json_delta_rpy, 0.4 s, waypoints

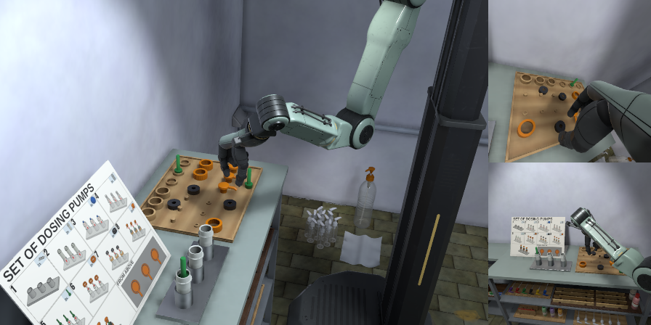R 475 267 149, 1 2 -100, 72 -69 -1, 21, tips 19 28 149, 20 84 150, 8 52 89, -14 48 80. Camera 267 1446 883, 13 -86 -50, -98 -17 4

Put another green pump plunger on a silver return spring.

{"arm": {"position": {"x": -19.1, "y": -152.7, "z": -31.5}, "rotation": {"roll": -0.8, "pitch": 0.3, "yaw": -18.0}, "thumb": {"thumb_x": -0.2, "thumb_y": 0.1, "thumb_z": 0.0}, "index": {"index_x": -0.4, "index_y": 0.3, "index_z": 0.1}, "middle": {"middle_x": -0.1, "middle_y": -0.4, "middle_z": 0.0}, "ring": {"ring_x": 0.0, "ring_y": 0.0, "ring_z": 0.1}}}
